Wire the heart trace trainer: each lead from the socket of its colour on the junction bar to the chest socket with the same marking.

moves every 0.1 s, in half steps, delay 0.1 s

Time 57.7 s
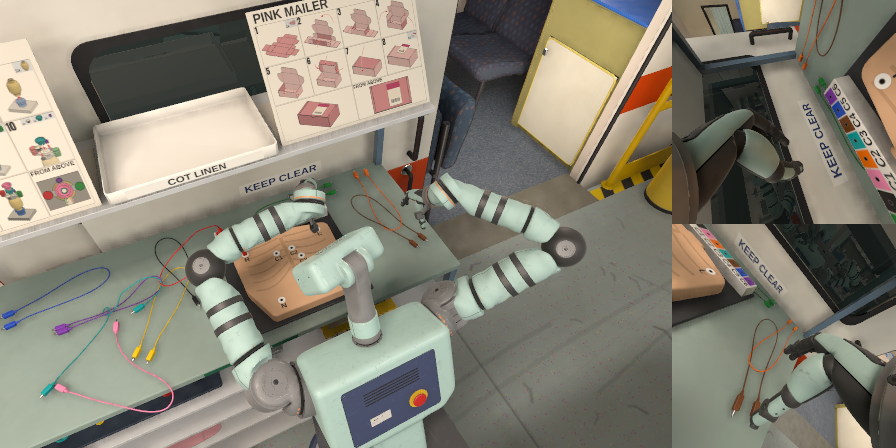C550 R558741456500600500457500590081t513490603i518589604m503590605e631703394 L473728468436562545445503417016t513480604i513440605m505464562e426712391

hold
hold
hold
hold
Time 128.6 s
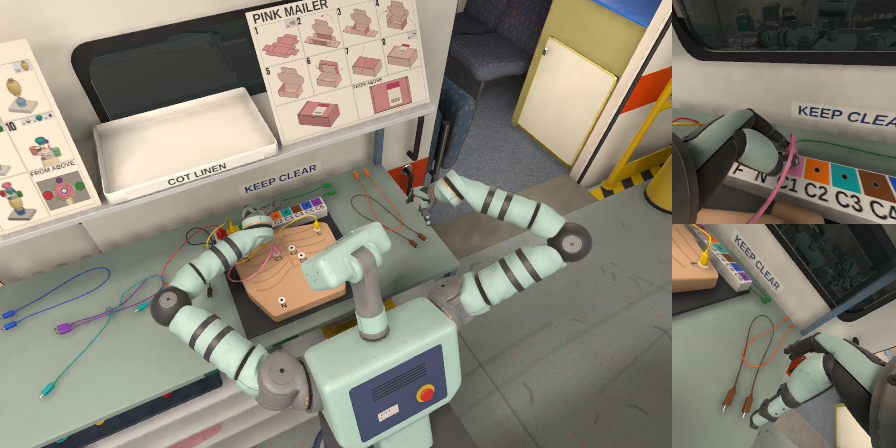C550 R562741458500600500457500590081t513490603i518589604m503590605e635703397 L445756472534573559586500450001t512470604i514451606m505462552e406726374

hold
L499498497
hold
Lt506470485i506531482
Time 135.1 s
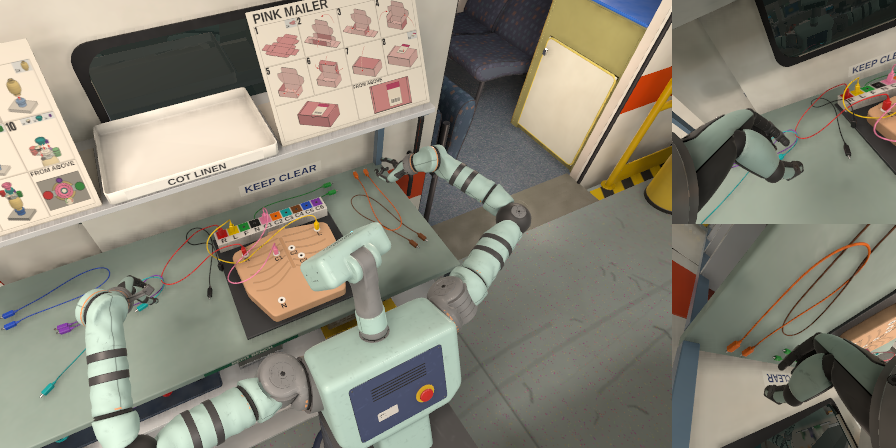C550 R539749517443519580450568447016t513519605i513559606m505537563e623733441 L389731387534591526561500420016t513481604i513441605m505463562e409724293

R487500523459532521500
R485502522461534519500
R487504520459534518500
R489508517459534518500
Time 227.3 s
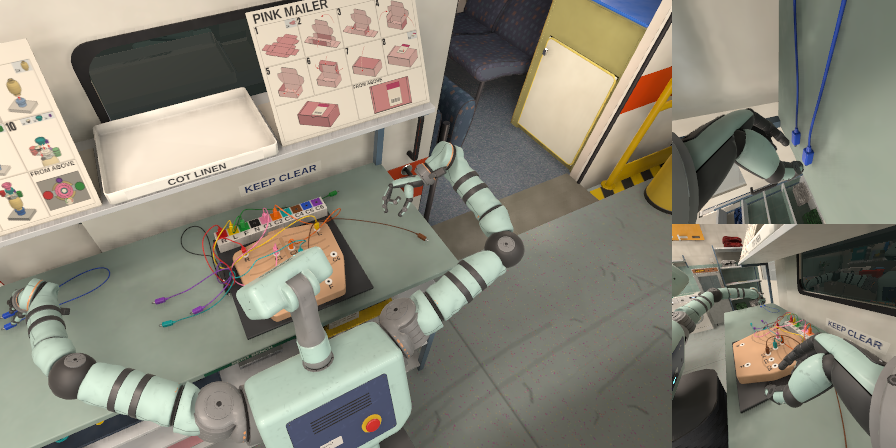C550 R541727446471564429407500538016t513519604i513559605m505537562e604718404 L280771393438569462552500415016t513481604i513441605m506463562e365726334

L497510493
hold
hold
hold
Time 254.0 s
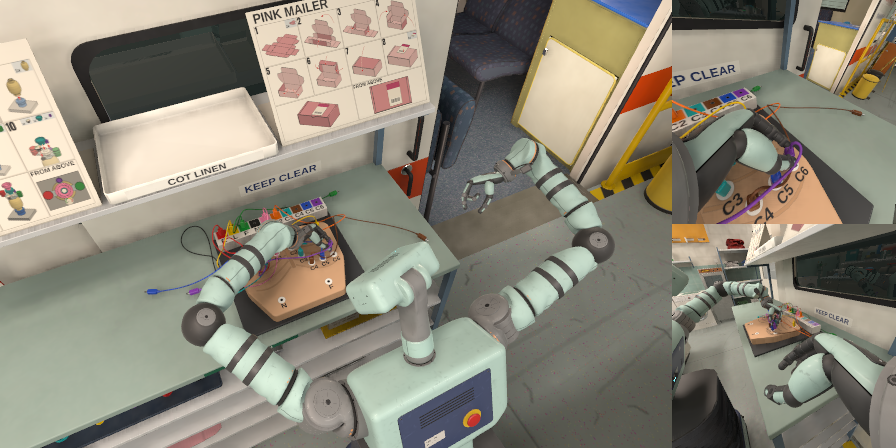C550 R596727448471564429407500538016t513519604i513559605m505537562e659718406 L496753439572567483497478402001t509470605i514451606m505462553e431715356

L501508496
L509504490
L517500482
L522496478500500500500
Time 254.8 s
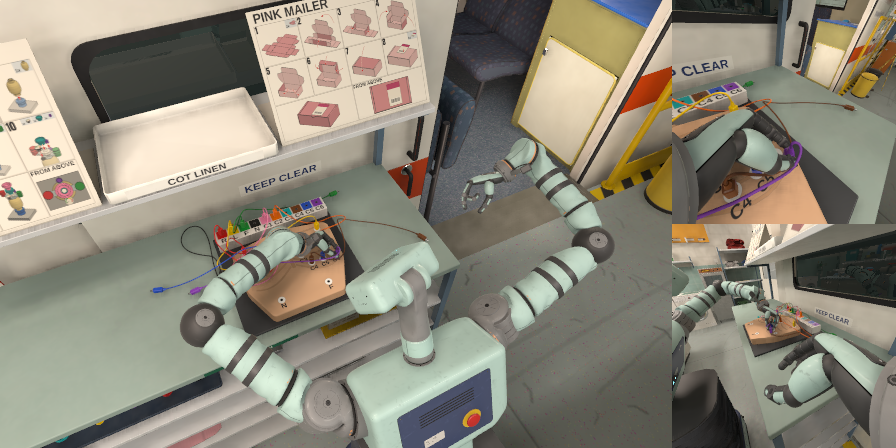C550 R596727448471564429407500538016t513519604i513559605m505537562e659718406 L503755433572567483497478402002t509471605i513451606m505462552e431713355

L504494493
L499490497
L498484499
L494480501
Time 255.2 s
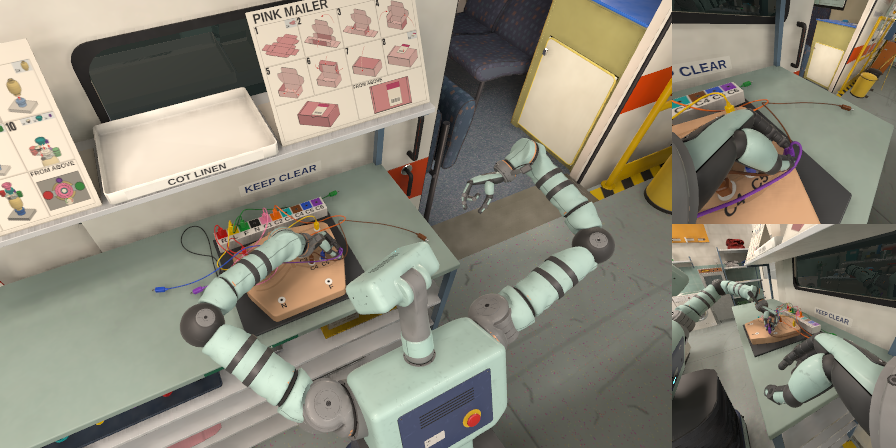C550 R596727448471564429407500538016t513519604i513559605m505537562e659718406 L504754433572567483497478402002t509471605i513451606m505462553e431712355

L491480503
L492488502
hold
hold
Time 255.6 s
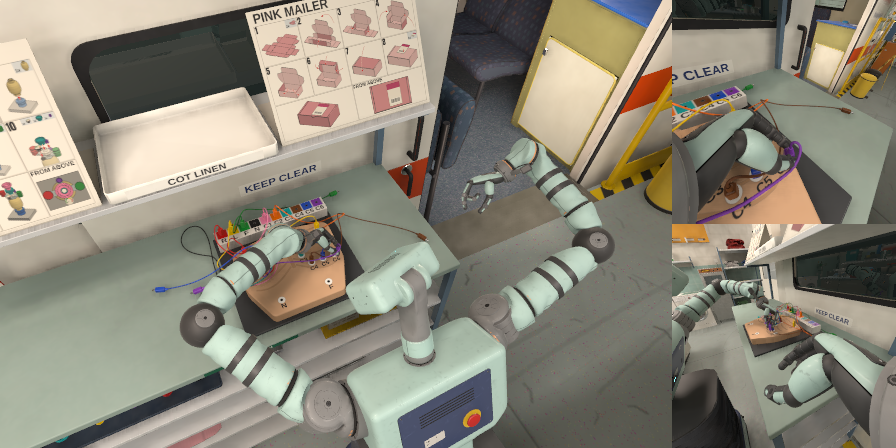C550 R596727447471564429407500538016t513519604i513559605m505537562e659718406 L502752433572567483497478402002t509471605i513451606m505462553e431712355

hold
L490500508503500499500
L482502517507500497500
L479504520509500497500
L479504517508500498500
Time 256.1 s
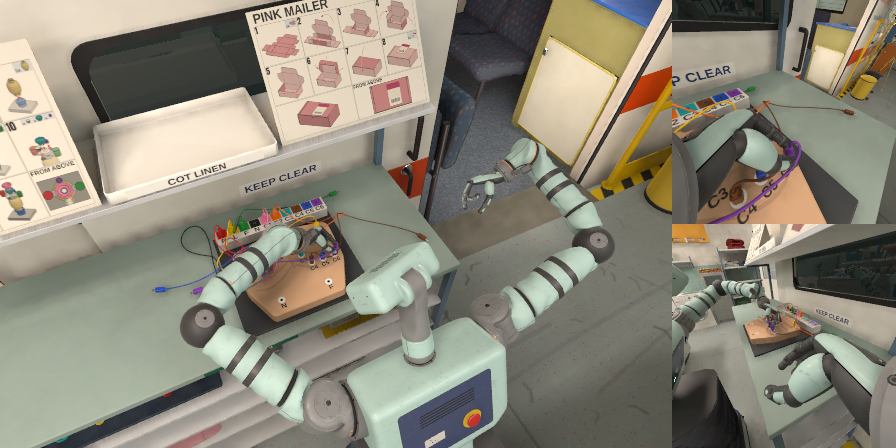C550 R596727447471564429407500538016t513519604i513559605m505537562e659718406 L500752436573567484497480402002t509471605i513451606m505462553e430714355

L487508508
L494510501
L499512497
L501508496
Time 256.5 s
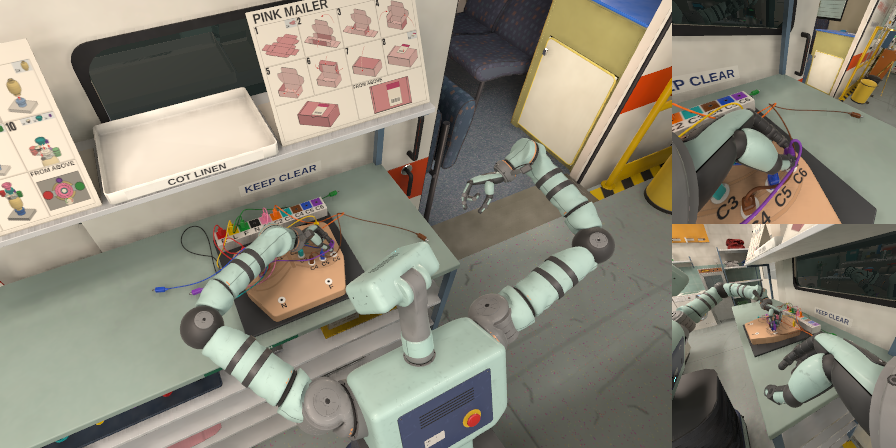C550 R596727447471564429407500538016t513519604i513559605m505537562e659718406 L498754439573567487497484401002t510471605i513451606m505462553e429717356

L505504486t504482494i503517494
L512500475t503479492i503519492
L516498470501500498500t504477491i504521491
L518498469t504475489i503524489
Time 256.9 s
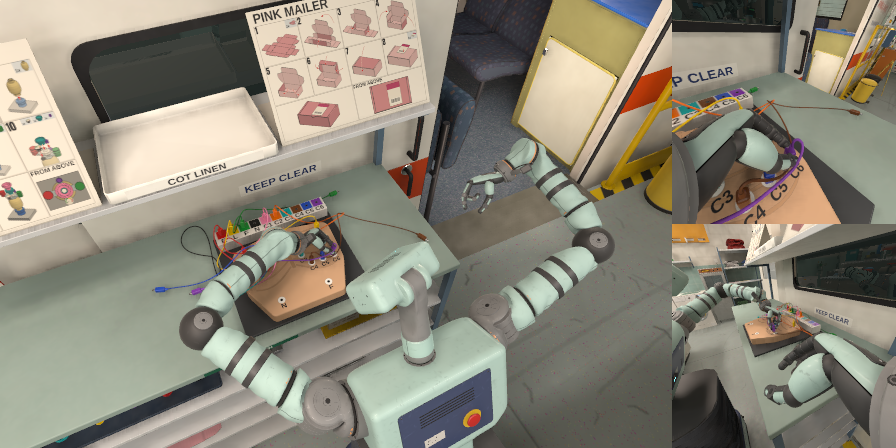C550 R596727448471564429407500538016t513519604i513559605m505537562e659718406 L499756436573567487497484401002t511471605i515451606m505462553e429716355

L518496469t505483494i498517493
L518498469t507481493i501519492
L518498469t509479492i503521490
L517498471t510476491i505523489
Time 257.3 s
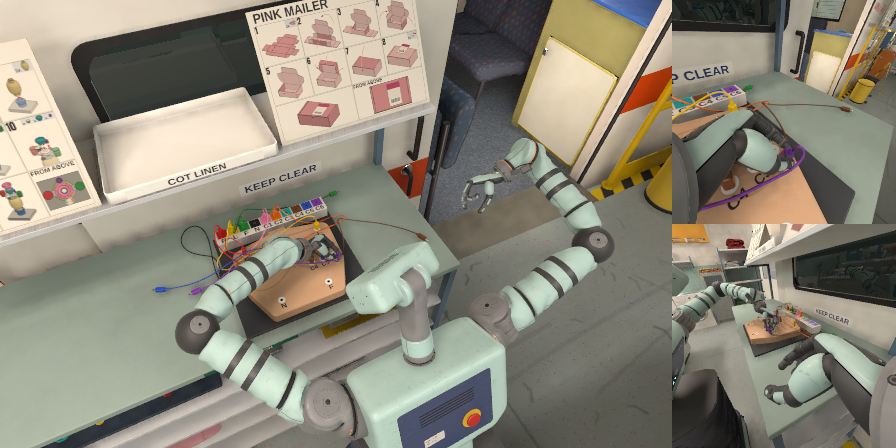C550 R596727448471564429407500538016t513519604i513559605m505537562e659718406 L503756430573567487497485401000t505469604i513451606m505462553e428714352

L511496481t510478492i503521490
Lt509486496i500513495
L501490498
L500482500t510486496
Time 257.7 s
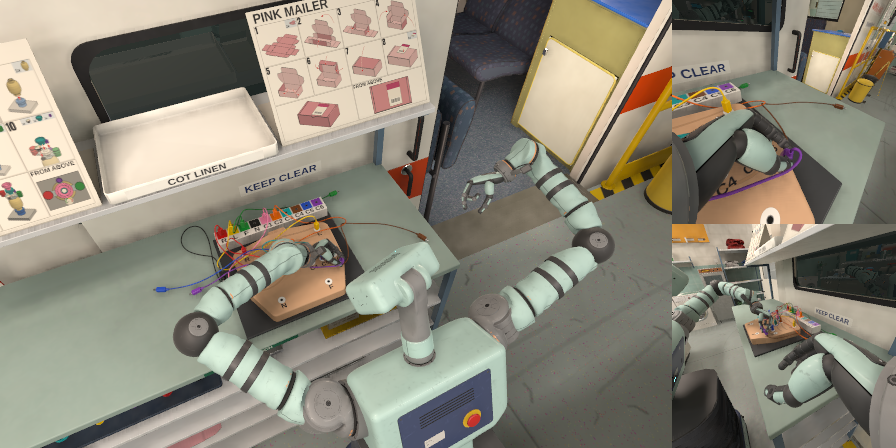C550 R596727447471564429407500538016t513519604i513559605m505537562e659718406 L505756427573567487497484401000t504469604i513453605m505462553e428713350

L493478510
L484478523
L482486534
L480496537
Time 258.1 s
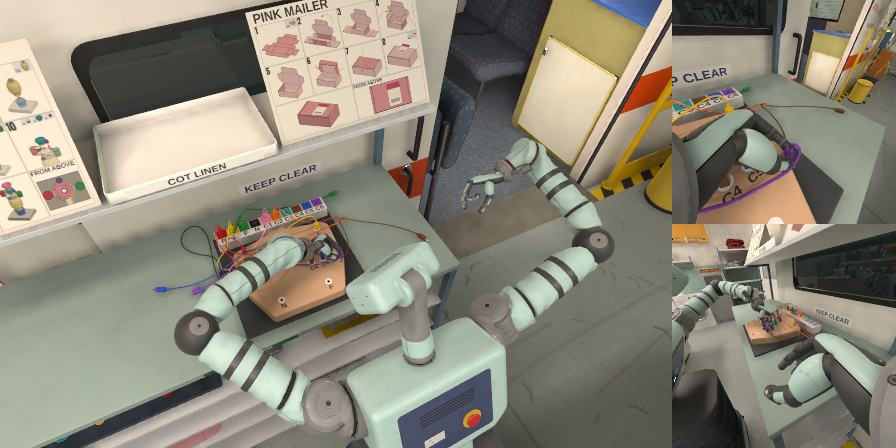C550 R596727447471564429407500538016t513519604i513559605m505537562e659718406 L504752430573567487496484401001t507471605i513452606m505462553e429713351

L481500535e508512524
L483504529
L491502513
L496500502
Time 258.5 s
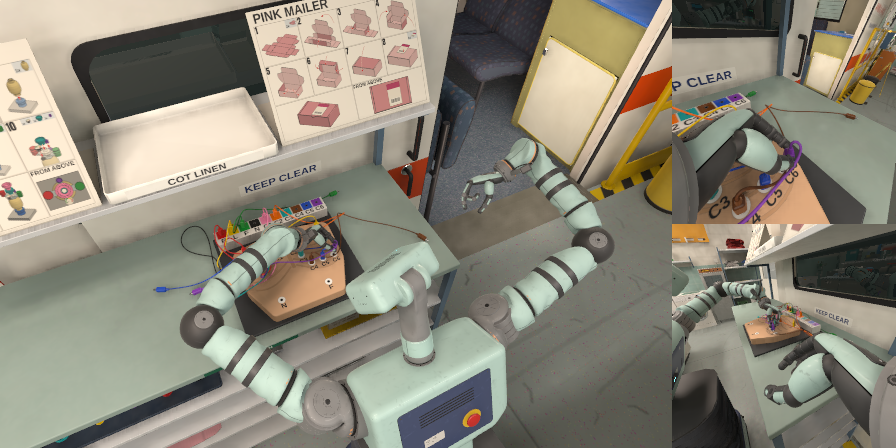C550 R596727448471564429407500538016t513519604i513559605m505537562e659718406 L500752438573567486496484401002t508471605i513452606m505462553e430716356

hold
hold
hold
L499504497497500498500
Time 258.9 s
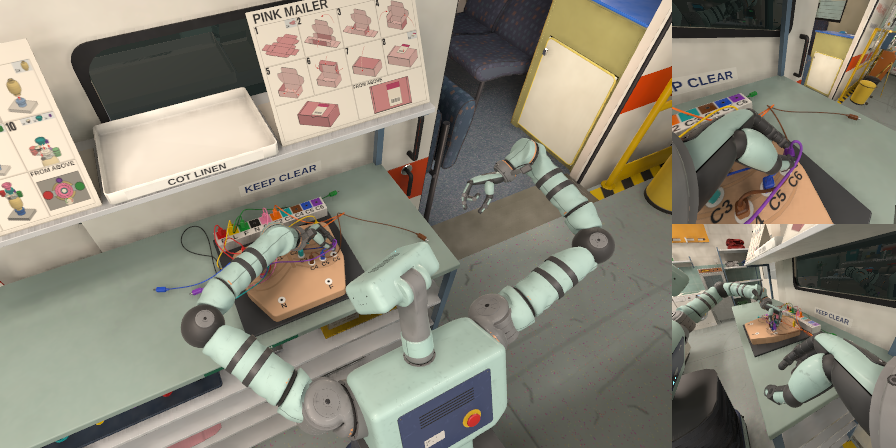C550 R596727447471564429407500538016t513519604i513559605m505537562e659718406 L499753439573567487497484401002t509471605i513452606m505462553e430716356

L499510497496500495500
L499510497498500496500
L499508497
L499506497
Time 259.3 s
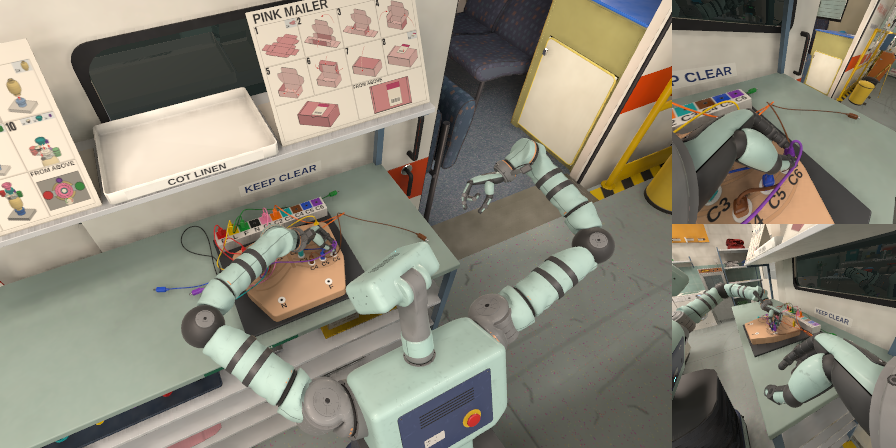C550 R596727448471564429407500538016t513519604i513559605m505537562e659718406 L499755439575565485496482402002t509471605i513452606m505462553e430718357

L499506497
L499508497
L499510497t504481494i503516494
Lt504479492i503519492
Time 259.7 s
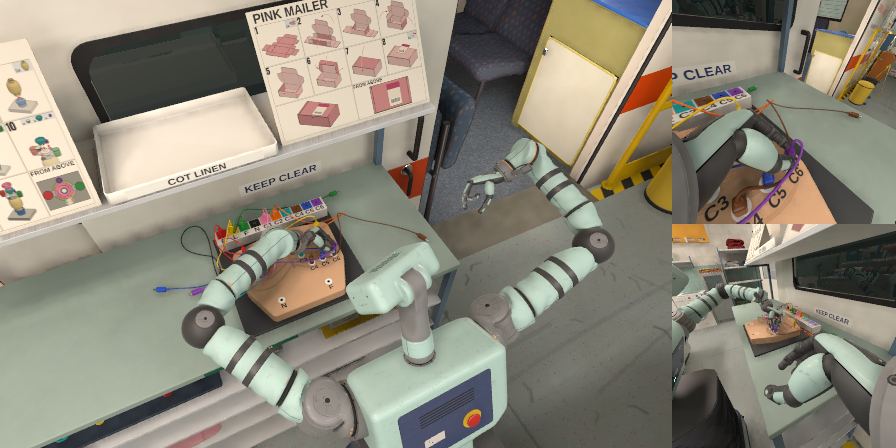C550 R596727447471564429407500538016t513519604i513559605m505537562e659718406 L499757439575564486496482402002t511471605i513452606m505462553e429719357

Lt504476491i504521491
Lt504474489i503524489
Lt504472488i502525487
Lt504471487i504527486
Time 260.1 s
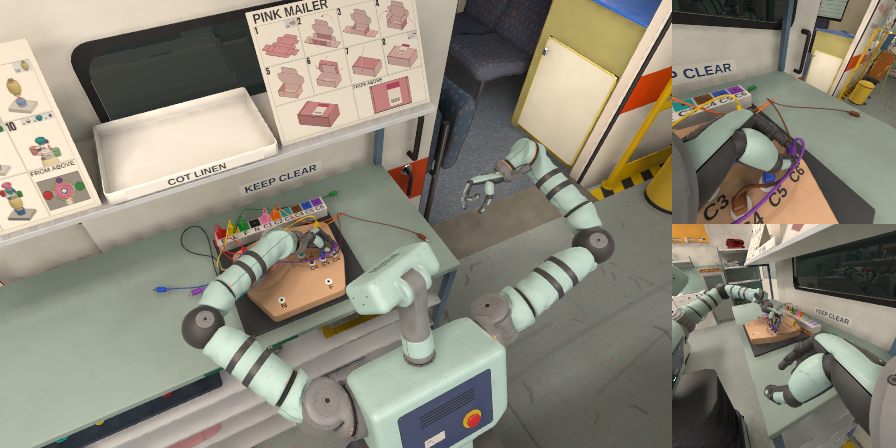C550 R596727447471564429407500538016t513519604i513559605m505537562e659718406 L499757439575564486496482402002t512471605i515452606m505462553e429719357

Lt507462478i508535477
L497504498t508458474i509538473
Li509538472
L497506498t508458473
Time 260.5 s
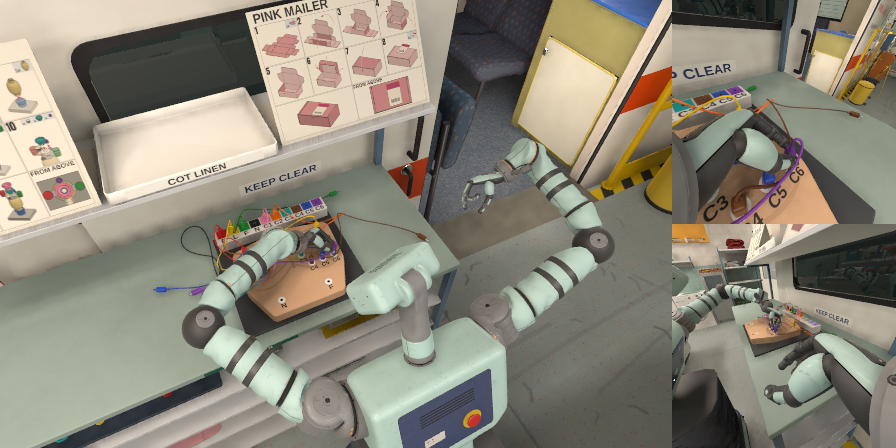C550 R596727447471564429407500538016t513519604i513559605m505537562e659718406 L499757439575564486496482402001t511470605i514452606m505462553e429719357

L499510497
L499512497i509538472
L498514496
L499516494
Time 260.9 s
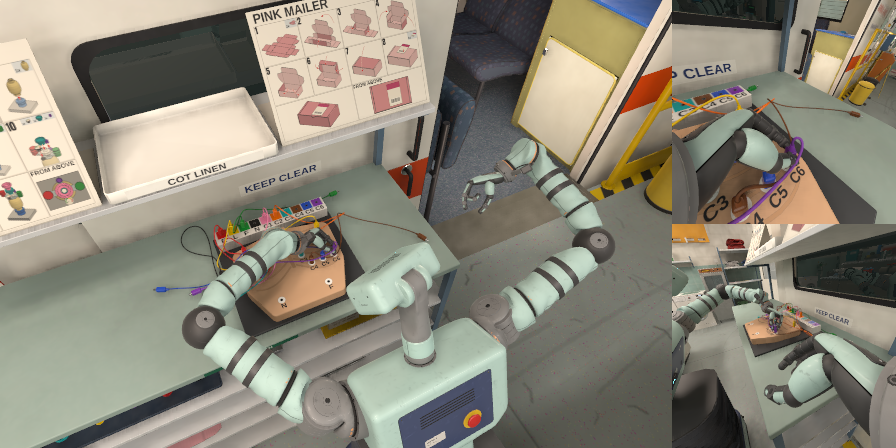C550 R596727447471564429407500538016t513519604i513559605m505537562e659718406 L499757439575564486496483402001t512470605i514452606m505462553e429719357

L499516494
hold
hold
hold
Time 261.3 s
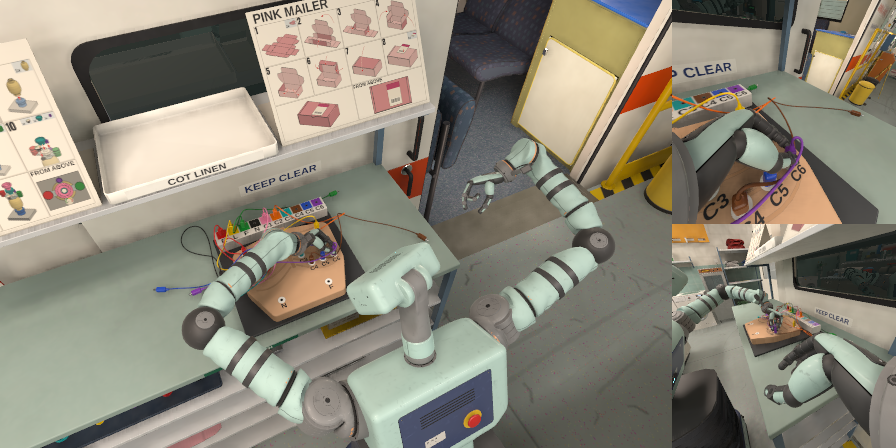C550 R596727447471564429407500538016t513519604i513559605m505537562e659718406 L499758439575564486496483402000t512470605i514452606m505462553e429720357

Lt508455469i510542467
L499512497t509453465i511543463
L499516497t509453464i511544462
L501518496
hold
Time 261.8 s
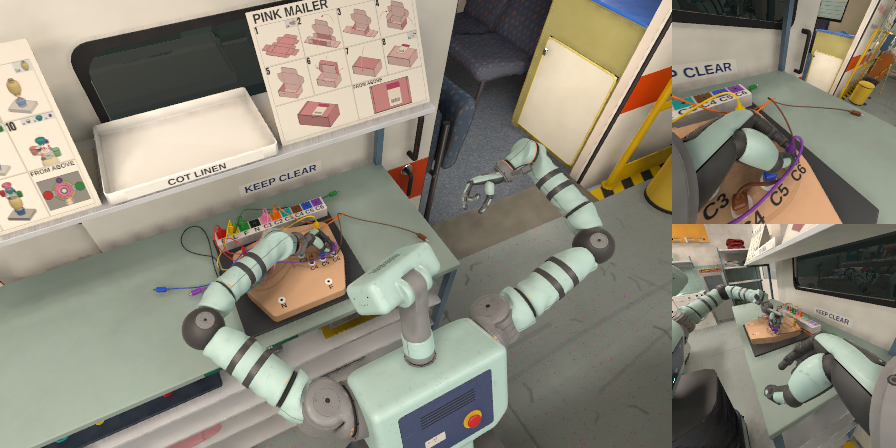C550 R596727447471564429407500538016t513519604i513559605m505537562e659718406 L499758439575564486496483402000t513469605i514451606m505462553e429720357

hold
hold
L503516499t506456468i510545465
Lt506457470i510544467
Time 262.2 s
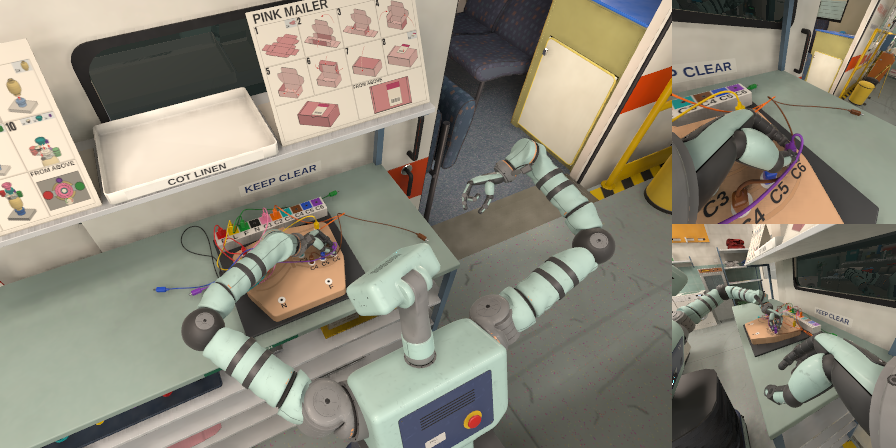C550 R596727447471564429407500538016t513519604i513559605m505537562e658718406 L499759438575564486496483402000t514468604i514450606m505462553e429720357

L504516498t506458471i510543468
Lt505458472i509542469
L504516498t505459473i509542470
hold
hold
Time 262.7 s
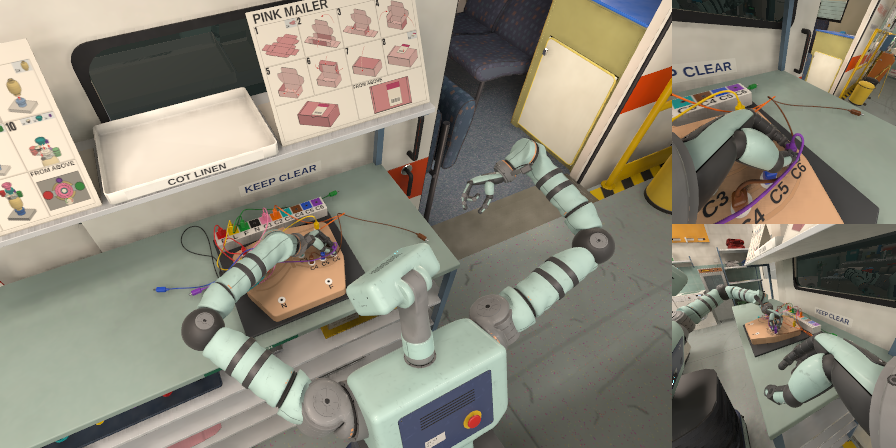C550 R596727447471564429407500538016t513519604i513559605m505537562e658718406 L499759438575564486496483402000t515469605i514450606m505462553e429720357

L506516499i509541471
hold
L503516499t504459474
hold
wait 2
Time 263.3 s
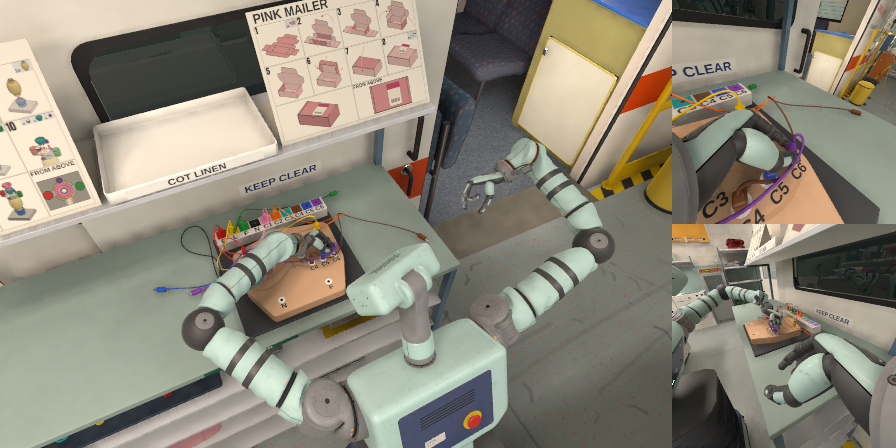C550 R596727447471564429407500538016t513519604i513559605m505537562e659718406 L499759438575564486496483402000t515469605i514451606m505462553e429721357

L504514498
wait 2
L504506498t503463477i507537476m500500501
L504498498t500480490i503520490m500502503
L504496498t499502498i500499498m500500505
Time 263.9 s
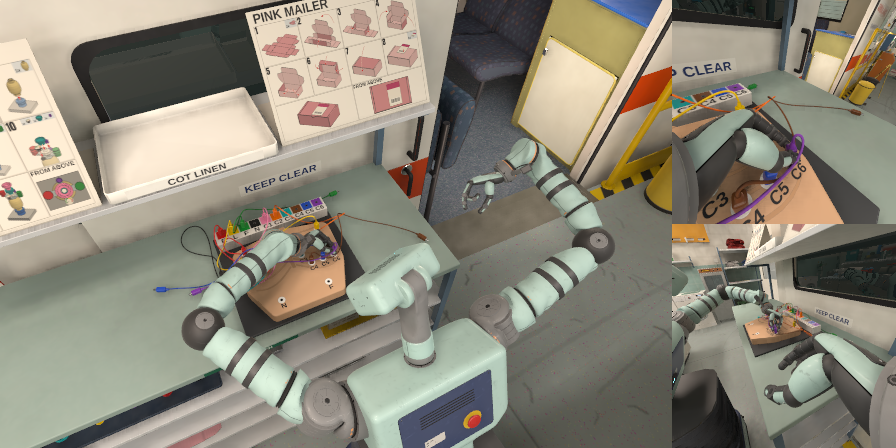C550 R596727447471564429407500538016t513519604i513559605m505537562e659718406 L499759438575565486496483402000t514469605i514451606m505462553e429720357

L502494497t499511500i499490500m500501505
L501480496t499511500i498488500m500500504
L494460494t499511500i498489500m500500502
L484424492501498503500t499508500i499496500m500500502e506468484
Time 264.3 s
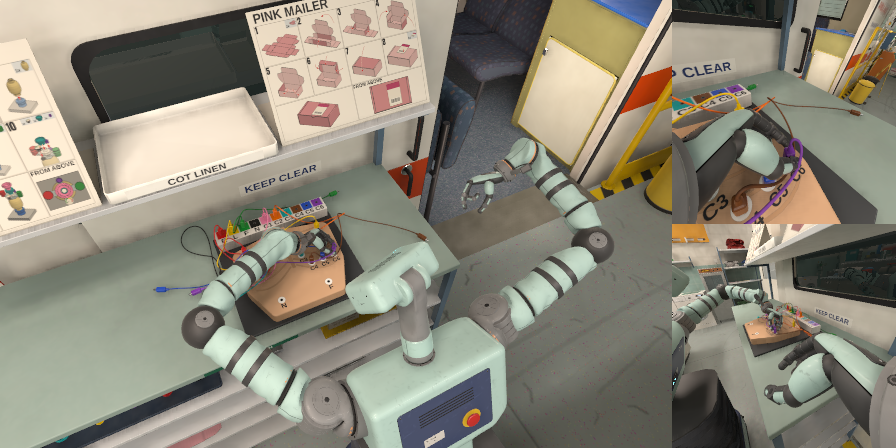C550 R596727448471564429407500538016t513519604i513559605m505537562e659718406 L499757439575565485496482402011t513477604i513444605m505463558e429719357

L472396484500496507500m500500502e504460476
L454396461503492514500i500502500e492466454
L432412437504488519500t503504500m500500502e484466427
L418446418502484523500t502500500m500500502
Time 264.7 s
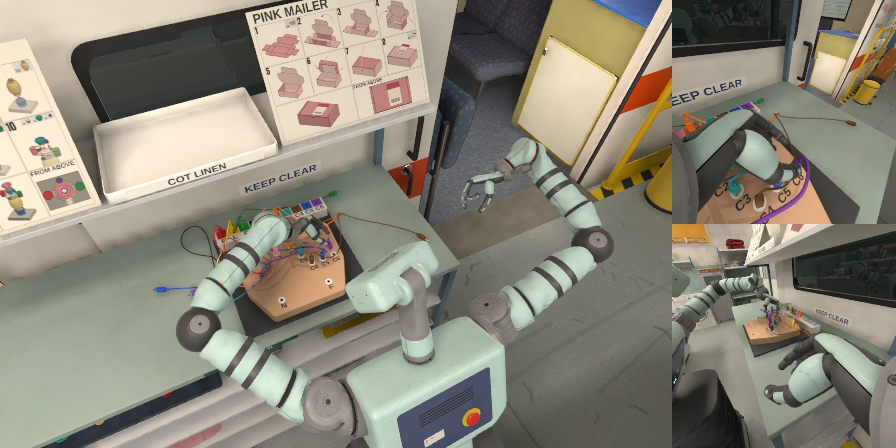C550 R596727448471564429407500538016t513519604i513559605m505537562e659718405 L493738435571569489501483401019t511483604i512440605m505463560e429711349

L412472412503482521500t501497500
L410486408501482520500
L411492406500484517500
L413490403500484517500
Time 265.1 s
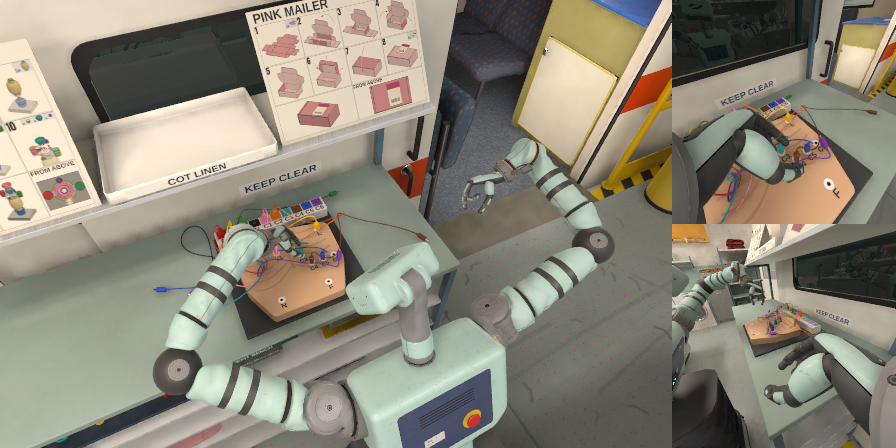C550 R596727447471564429407500538016t513519604i513559605m505537562e659718406 L474731417561580499516487402017t513482604i513441605m505464562e424710326

L415488401502482516500
L417488401500480514500
L416488400500478514500
L418488399501474513500
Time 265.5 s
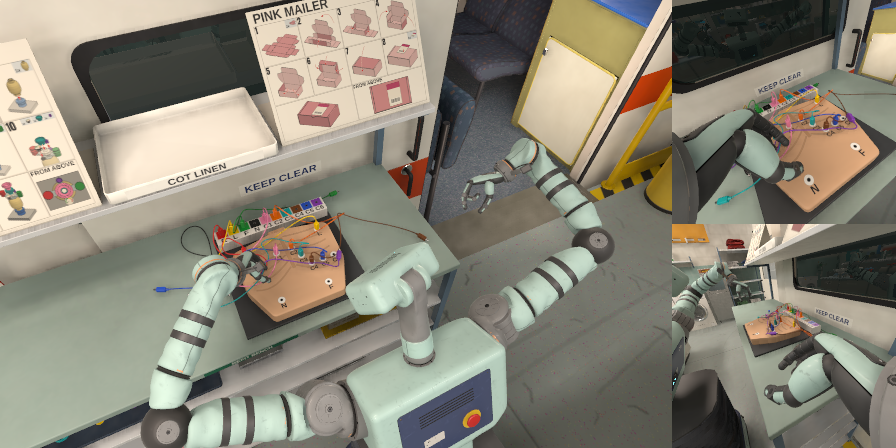C550 R596726447471564429407500538016t513519604i513559605m505537562e659718406 L456728396551586509531491405016t513481604i513441605m505464562e423718303

L423490400501472513500e519552421
L432492408501470513500e519552436
L443494423502472511500
L463496448502478508500
